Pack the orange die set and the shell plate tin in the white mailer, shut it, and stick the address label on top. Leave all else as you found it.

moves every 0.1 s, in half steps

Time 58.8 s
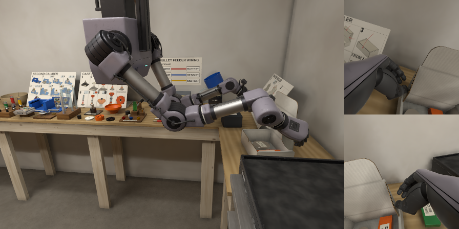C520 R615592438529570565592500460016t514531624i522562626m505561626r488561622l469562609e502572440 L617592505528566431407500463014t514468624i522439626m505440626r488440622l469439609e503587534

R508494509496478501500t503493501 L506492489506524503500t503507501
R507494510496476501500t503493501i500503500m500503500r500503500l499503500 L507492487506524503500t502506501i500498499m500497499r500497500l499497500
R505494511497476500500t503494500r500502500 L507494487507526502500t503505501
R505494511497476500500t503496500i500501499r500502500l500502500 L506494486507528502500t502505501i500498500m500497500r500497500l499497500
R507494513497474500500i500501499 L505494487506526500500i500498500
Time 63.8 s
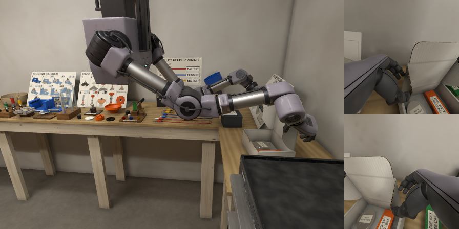C520 R618589440504574567600500494043t514516625i523575625m505574625r487570622l467571609e514557431 L620589502500574433400500500042t514483624i523426625m505426625r487429622l467429609e518580541

R503502489500520500500i500501500m500501500r500501500l500501500 L504502513500480500500t501499500r500499500l500498500
R503502489500520500500t500501500i500501500r500504500l499504500 L504502510500480500500t501500500i500498500m500498500r500496500l499496500
R509500495500512500500t500499500i500503500m500504500r499508500l498508500 L510500505t500502501i500496500m500497501r499493500l498492500
R514498500t500501499i500501500m500502500r499506500l499505500 L514498500t500500501i500497500m500499501r500495500l499495500
R516496502500498500500t500499499i500503500m500503500r500505500l499505500 L516496499t500502500i500497500m500497500r500495500l499496500
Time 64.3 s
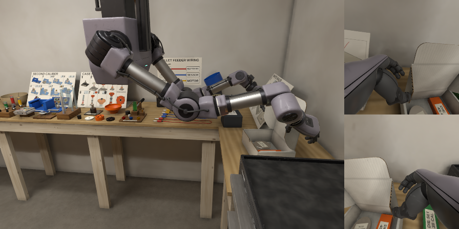C520 R620589438511574566599500483048t514514624i523577625m505577625r487577622l466577609e513559433 L622589504507574433400500490047t514485625i523423626m505423626r487423622l466423609e517580539

R511498500 L511498497500502500500
R507498499t501501500 Lt501501500
R503498500499500499500
hold
R501500501500500500500t502503500 Lt501499500
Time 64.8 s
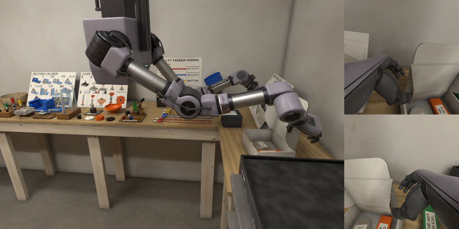C520 R621588438510574566599500485051t514513624i523579625m505579625r486579622l465580609e514557432 L623589504506574433400500491050t515486625i523422625m505421625r486421622l465421609e518579539

Rt502503500 L501500499
Rt502504500
hold
Rt501502500i500502500m500502500r500502500l500502500 Lt501501500i500498500m500499500r500498500l500498500
Rt501501500i500503500r500503500 Lt501503500i500497500m500498500l499497500
R503500500500498500500i500502500r500502500 L503500500500502500500t500502500i500498500m500499500l500498500
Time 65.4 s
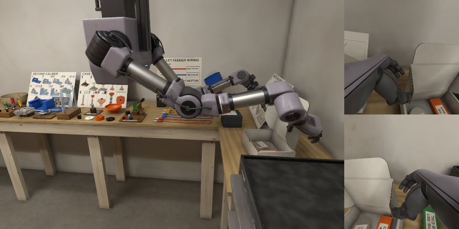C520 R622589438510574566599500485053t515513624i524581625m505581625r486581622l465581609e514557432 L624589504506574433400500491052t515486624i524420625m505420625r486419622l465419609e519579539

Rt501498500i500504500m500504500r500504500l499503500 L504500499500504500500t500506500i500496500m500496500r500496500l499497500
R506500500500498500500t501500500i500501500m500501500r500501500l500501500 L507500499t500504500i500499500m500499500r500499500l500499500
R506500500500498500500t501496500i500504500m500504500r500504500l499504500 L506500497500504500500t500507500i500496500m500496500r500496500l499496500
R506500500500496500500t502496500m500503500 L506498497500506500500t501506500i500496500m500496500r500497500
R504500507500492500500 L503498494500508500500t501506500l499497500
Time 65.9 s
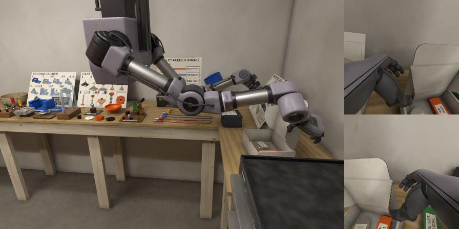C520 R623589438507574567599500489063t515508624i524585625m505585625r486585622l464586609e516553431 L625588503502574433400500496064t515493624i524415626m505415625r486415622l464414609e521578540

R501500513500488500500t502498500 L502500487501512499500
R501498516500486500500m500501500 L500500483500514500500
R501498518500484500500t501503500i500498500m500498500r500499500l500498500 L499498482500516500500t501499500i500501500m500502500r500501500l500502500
R498498516500486500500t500506500i500497500m500498500r500498500 L496498484500514500500t501498500m500501500r500502500
R495498513500490500500t500514500i500494500m500497500r500496500l501496500 L492498488500510500500t501492500i500503500m500502500r500505500l501505500
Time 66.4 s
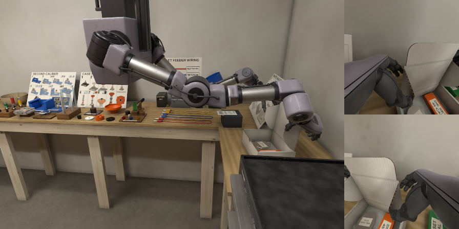C520 R622588442499574567600500502060t514509624i524583625m505584625r486584622l464584609e520545430 L624588499494574433400500510064t514493624i524415626m505415625r486416622l464416609e524575540

R491500508t501522498i499490499m500495499r500495500l501495500 L490498493t501486500i500507500m500503500l501503500
R489500505t502522497i499491499m500495499 L489500497t501487500i499507500m500504500r500505500l501504500
R486502505t502523496i499489499m500495499 L487502498t502484498i499510499m500507499
R487500504t503523496i499486499 L487500498t502485498i499510499m500506499r500504500l501504500
R490500504501500499500t504526494i498480498m500492499r500498500l500499500 L489500497t502483497i499513498m500507499r500504500l501504500
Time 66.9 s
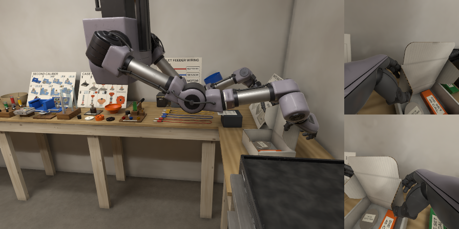C520 R619588443498574567600500503038t514525623i523578625m505578624r486580622l465580609e518551431 L621588498493574434401500510043t514480624i523422625m505422624r486422622l465422609e522577539

R490500504500500497500t504527493r500494500l501495500 L490500498500502497500i499515498r500505500l501506500
R493500501500500497500t502512497i499487498m500491500r501491500l502492500 L494498500t502490498i499508499m500506500r501507500l501507500
R496500501500500497500t501500501i499493499r501490500l502490500 L496498501500500497500t501497500m500505500r501508500l502508500
Rt501495503i500495500r501490500l502491500 Lt501501501i500502501
R499500501t501494503m500498501r501492500l502492500 L499500499t501502501m500502501r500505500l501505500
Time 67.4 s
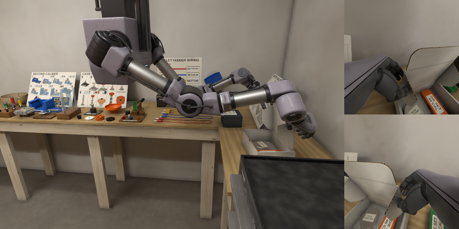C520 R618588444500575567600497503015t514537621i522566625m505567624r487567622l468568609e515555432 L620588498494575434401502511025t514471623i522432625m505430624r487432622l467432609e520578540

R499500501t501494502i500498500 Lt501506501i500497501m500498501r500501500l500499500
Rt501495502r500496499l501496500 Lt501507501i501494500m500495501r499491500l498491500
Rt502496501m500499500 Lt502509501i500495500m500497500r499493500l499493500
Rt502496501r500498500 Lt502511501i500495500m500496500r499492499l499493500
Ri500499500l500499500 Lt502510501
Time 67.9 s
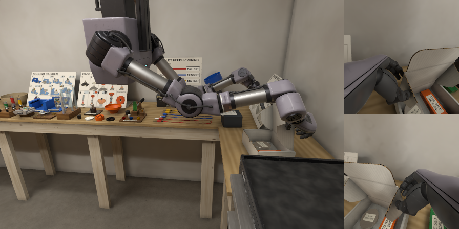C520 R618588444500575567600497503019t514531623i522565625m505566625r488562622l469562609e515555432 L620588498494575434401502511042t514482624i523426625m505425625r487425622l466424609e520578540

Rr500499500 Lr500498500
Rt501498501
Rt501498501
R499502501t501498501i500501500m500501500r500501500 Lt502502500i500498500m500498500r500498500l500498500
R497502503500498500500t501494501i500505501m500504501r499506501l499506500 L497502500499502499500
R494502503501494499500t501489501i501510501m500509501r499510500l498510501 L493502498499504499500t502501500
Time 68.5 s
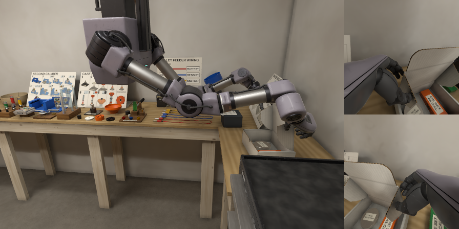C520 R617588444499574567600497504026t514527624i522568626m505568625r488564622l468565609e515555432 L619588498494574433401503512050t515487625i523423625m505422625r486422622l465421609e520578540

R491502503500492497500t501487500i501511500m500511500r499515500l497515500 L490502498500506497500
R489502503499492496500t502489500r499510500 L490502498500510497500t501499500
R487502504500490497500t502492500r499507500l499507499 L489502497500512497500
R486506505500488497500t502495500r500503500 L486504497502512496500t501498500
R483508505499486493500 L482508495502514493500
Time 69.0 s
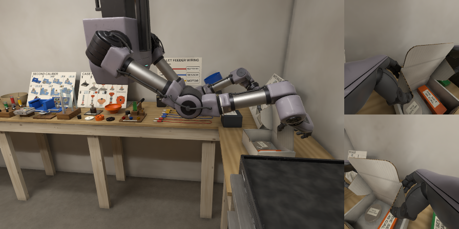C520 R614589445496575566599493514050t515514624i523578625m505578625r486578622l465579609e515556431 L616589497490575435403507522050t515486624i523422625m505422625r486422622l465421609e519579541

R477512505497484491500 L477510497500516492500t501498500
R474514505497482491500 L475514496500518492500
R476516506497482491500i500500501 L473516495502518490500t500498500
R474518505499486490500t500507500i500498500m500499500r500496500l501496500 L475520496502514490500i500500501
R474520505499490490500t500512499i500494499m500497499r500495500l501495500 L473522498500510492500t500494500i500503500m500501500r500504500l501504500
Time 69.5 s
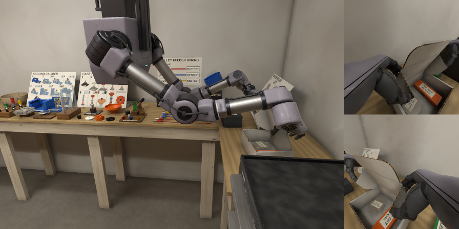C520 R607593446493577564594484529050t515514624i523579626m505578625r487576622l466577609e511561430 L609593497488577437408515537050t515486625i523420626m505422625r486422622l465421609e516582544

R474524505499494493500t501518498i499491499m500496499 L475526499500506492500t500490499i500505500m500503500r500506500l501505500
R479526504500498494500t501513498i499493499 L480526499499502493500t501488498i499507499
R482528501t501506500m500497501r500498500l500498500 L483526500500500497500t501495499i500503499
R486528500500500500500t501501500i500498500 L487528501i500501500m500501500
R493526496t501497501i500501501m500500501r500501500l500501500 L492526500500500500500t501502500i500498500m500499500r500499500l500498500
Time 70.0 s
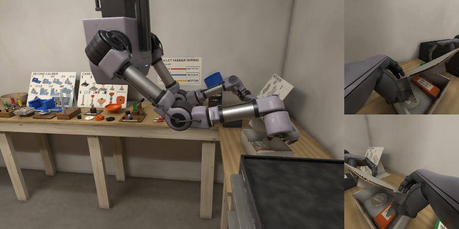C520 R603599446496577563593480531036t514523624i523573625m505575625r487573622l467573609e506567430 L605599497491578438410520538041t514480624i523425625m505424625r487426622l466426609e510585545

R497520491500500503500t501495501i500503501m500501500r500503500l499504500 L493524498t501504501i500497501m500498500r500497500l499496500
R502506484501500507500t501492501i501506501m500504500r499506500l499507500 L496518498t501505501i500496500m500497500r500495500l499494500
R509490480503500511500t501496500i500502500m500500499r500502500l499503500 L500514497500500506500l499496500
R516472482507496516500t501494500i500504500m500503500r500504500l499504500 L501512499500502508500t502504500i500498500m500498500r500497500l499497500
R519460491509494519500t500499500i500501500m500501500r500501500l500501500 L501508499501502510500m500499500r500498500
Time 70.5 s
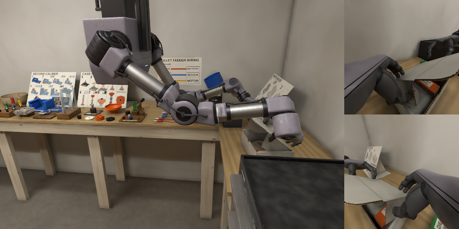C520 R605597442486574566594488532049t515515625i523578626m505578625r486579622l465579609e511560426 L605602497488577438410517539052t514486624i523420625m505419625r486419622l465420609e509586546

R517454498508494520500t500497500i500504500m500503500r500503500l499503500 L503508497501504510500i500499500m500499500
R510460510506494521500t500499500i500502500l500501500 L501508499501504510500
R499470528505496523500 L500506500501504507500
R485484542504496521500t500501500i500499500m500499500r500499500l500499500 L500508500501504507500m500501500
R470502550504496518500 Lr500502500
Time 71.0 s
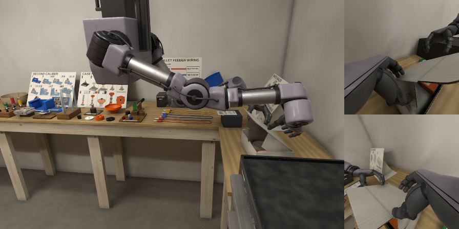C520 R604588449470566569593505536051t515514625i523580626m505580625r486580622l465580609e519546426 L606603497482577439410512543055t515489624i524420625m505418625r486417621l465419609e513583546

R462512550504494516500r500499500 L496508501500504503500t501498500
R453522550505492514500 Lm500502500
R452526545504492507500t500497500i500502500m500502500r500502500l500502500 L497504503500504503500t500499500r500503501
R454530541502496496500t500496500 L500500506501502501500t499499500
R461532534502498484500t500495500m500502500r500502500 L504494510501498501500r500502500l500501500
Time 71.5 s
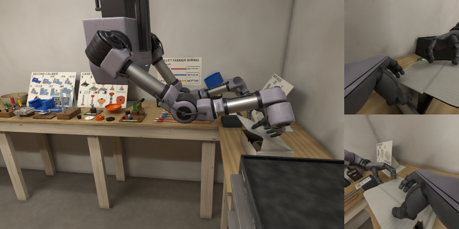C520 R592594462463563569591508541053t515513624i524581626m505581625r486581622l465582609e511562435 L605603498479577440411511545052t515487624i524420625m505420625r486420622l465419609e514583547

R467534529501498477500t500496500i500501500l500501500 L507488516500494503500t500494500i500503500m500501500
R473532520499498476500t500496500m500501500r500501500 L512478516497490506500t500498500i500502500m500502500r500502500l500502500
R480528514499500479500 L518468510495482513500t500498500m500501500l500502500
R486526508501500480500t499497500i500501500 L524458502494476520500t500493500i500504500m500503500r500504500l501505500
R489524505501500480500t499498500 L526456495494474522500t500498500i500502500r500502500l500502500
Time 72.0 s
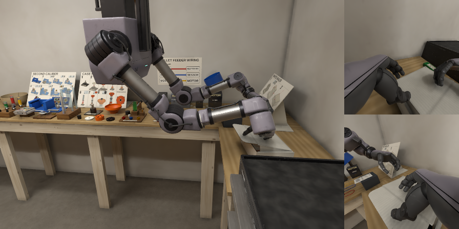C520 R587602466476569568590490542057t515510624i524582626m505582625r486582622l465582609e499575441 L610595501480572434405502530043t515481624i523424625m505423625r487424622l466423609e517581548

R491524505500500483500 L530458485492472521500t500496500i500505500m500505500r500505500l501504500
R493518504500500489500t499500500 L533470468491470520500t500497500i500505500m500505500r500505500l501504500
R496510501499500493500 L538482450490470515500m500505500r500505500l501504500
R499506501500500497500 L540490437488468514500t500496500i500505500m500505500r500505500l501505500
Rt499501500 L536498436490470512500t500496500i500505500m500505500r500505500l501505500
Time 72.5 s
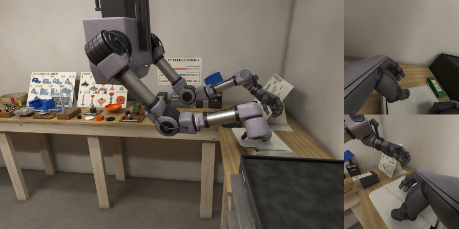C520 R586606467482571568589483542058t515509624i524582626m505582625r486582622l465582609e495578442 L620589488489562423401487503032t515477624i523430625m505430625r487431622l467429609e521577536

L533508433491476511500t500496500i500505500m500505500r500505500l501505500
Rl500501500 L527520433493482510500t500496500i500505500m500505500r500506500l501505500
L520528431494486508500t500496500i500505500m500505500l501505500
Rt499502499 L517534431494488505500t500496500i500505500m500505500r500505500l501505500
L516536433496490504500t500495500i500505500m500505500l501504500
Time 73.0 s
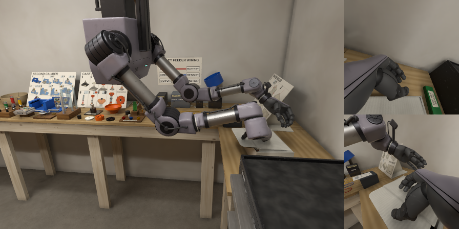C520 R586606467482571568589483542056t514511624i524582626m505582625r486582622l464583609e495578442 L627595470496556417403478490018t516471624i522438625m505438625r488438622l469437609e524570522

Rt500501500 L514532440496492504500t500496500
L511524456497494503500t500498500m500501500
Rl500499500 L506516472500496503500t500493498i500504499m500502499
L503508489t499498500i500499500m500501500
L500504497500498500500i500499500m500500501
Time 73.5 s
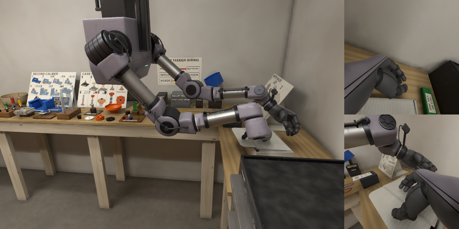C520 R586606467482571568589483542056t515512624i524582626m505582625r486582622l464583609e495578442 L629600461498555416404475486009t515465624i521441625m505441625r488440622l469439609e527564516

Lm500499501
Lt500501500
R497502500500500497500t500498500i500501499m500501500r500501500l500501500 L499504499
R493508498499500490500i500501500 L497516497
R486514500499500482500t500496500i500502500m500503500r500503500l499502500 L492530494
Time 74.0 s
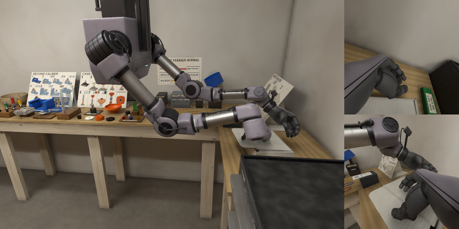C520 R585607466486572568588478542057t515512624i524583625m505583625r486583622l464584609e494579442 L629602460498555416404476486011t515466624i522440625m505440626r488440622l469439609e526565516

R482522501501500472500t500494500i500503500m500504500r500504500l499503500 L489544491
R480524502498498466500t500495500i500502500m500502500r500502500l500501500 L486548491
R486522502499498467500t500492500i500504500m500504500r500504500l499503500 L485534492500498500500
R491522505499500467500t499493500i500502500m500502500r500502500l500501500 L486522497
R491524505499500470500t498490500i500504500m500505500r500505500 L489508500
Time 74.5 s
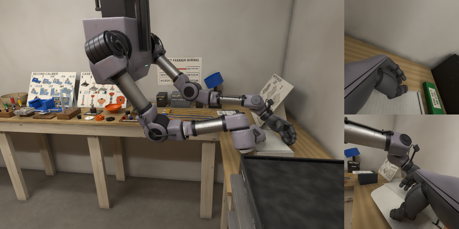C520 R582611467507574567577454543065t518508625i524587625m505588625r486588622l463587609e484585443 L626611458499555416404476485011t515466624i522440625m505440626r488440622l469439609e524567515

R491524508499500470500t496492500i500501500m500501500r500501500 L491502503
R491522505499500467500t496489499i500504500m500504500r500504500l500502500
R491518503499502470500t495492499m500502500r500502500 L497500500
R497514500502504479500t495489498i501506500m500505500r500505500l499505499
R504506499505504487500t496492499i500503500l499504498
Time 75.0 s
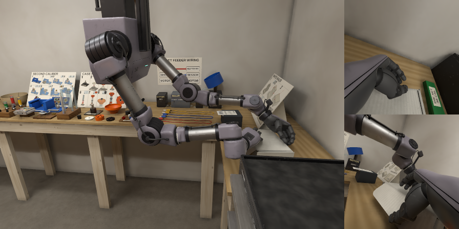C520 R582615468525570567565437542080t516499624i525594626m505593625r485593622l463590609e478588442 L625611459499555416404476485011t515466624i522440625m505440626r488440622l469438610e522568515

R511500497507506496500t496489498i500505500m500506500r499506500l499506497 Ll500502499
R516492496508506500500t496492498i500502500m500503500r500503500l499505498
R518482496t495492498i500503500m500503500r500503500l499506498 L500500500
R520472495t495497499i500500499m500500501r500500499l499503499
R521466496t495502500i500499500m500499500 Ll501503500
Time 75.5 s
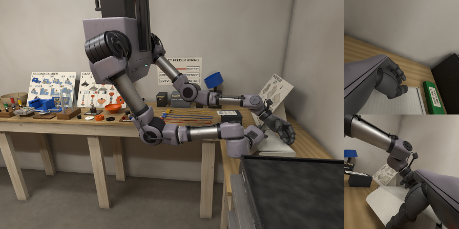C520 R586610467527567569567435537096t516485622i525597625m505597626r485597622l462595607e480587442 L625611459499555416404476486011t515466624i522440625m505440626r488439622l468436609e523568515

R523466498500500503500t498507502i500498500m500497500r500498500l500498501
R524470499498498510500t498514504i500497501m500499500r500496500l501496502
R528472501498496518500t499522504i500493501m500498500r501494500l501496502 Lr500502499l501507499
R531478501498494527500t498532505i499489501m500496500 Ll502508499
R531482501496494531500r500498500 Lr500502499
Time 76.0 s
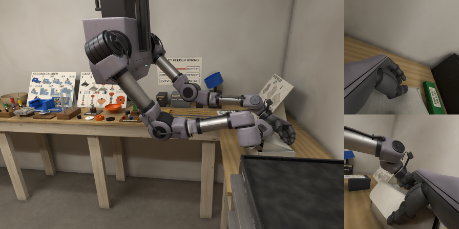C520 R591604467512572568576449540074t518501626i524587626m505593625r485591621l463590609e489583442 L625611459499555416404476486011t515466624i522440625m505440626r488440621l469437610e523568515

R528486501498494530500t499530501i499491500m500495500 Ll502508498
R527488499498496524500t498518499m500496500r500497500l500499500
R523490498498498516500t499520497i500493499m500495499l500498500
R516494499500500508500t499512498i500496500m500497500 Ll502507498
R513500499t499514498i500494500m500497500 Lr500499500
